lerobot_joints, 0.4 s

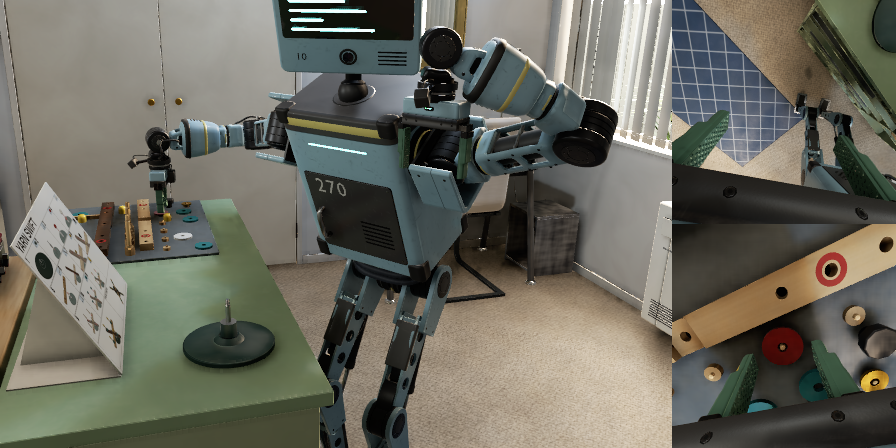R joints 132 129 -106 96 -102 90 14, 127 -714 41, 0 -1 -100, -71 -70 0, 57. L joints 166 71 -101 118 -54 115 -126, 320 351 368, 0 -1 -100, 0 -100 1, 110. Torso joints 439. Base. Camera 1346 941 643, -75 -59 -31, -62 78 1
{"right_j1.pos": 132.3, "right_j2.pos": 129.2, "right_j3.pos": -106.3, "right_j4.pos": 96.3, "right_j5.pos": -102.4, "right_j6.pos": 90.0, "right_j7.pos": 14.4, "right_grip.pos": 52, "left_j1.pos": 165.5, "left_j2.pos": 71.0, "left_j3.pos": -100.6, "left_j4.pos": 118.5, "left_j5.pos": -54.3, "left_j6.pos": 114.9, "left_j7.pos": -125.9, "left_grip.pos": 100, "t1.pos": 439.1, "forward.pos": 0.0, "left.pos": 0.0, "turn_left.pos": 0.0}

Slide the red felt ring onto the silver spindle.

{"right_j1.pos": 133.9, "right_j2.pos": 128.9, "right_j3.pos": -109.3, "right_j4.pos": 94.9, "right_j5.pos": -103.5, "right_j6.pos": 87.7, "right_j7.pos": 14.0, "right_grip.pos": 29, "left_j1.pos": 165.6, "left_j2.pos": 70.9, "left_j3.pos": -100.6, "left_j4.pos": 118.4, "left_j5.pos": -54.2, "left_j6.pos": 115.0, "left_j7.pos": -125.9, "left_grip.pos": 100, "t1.pos": 438.6, "forward.pos": 0.1, "left.pos": 0.0, "turn_left.pos": 0.0}
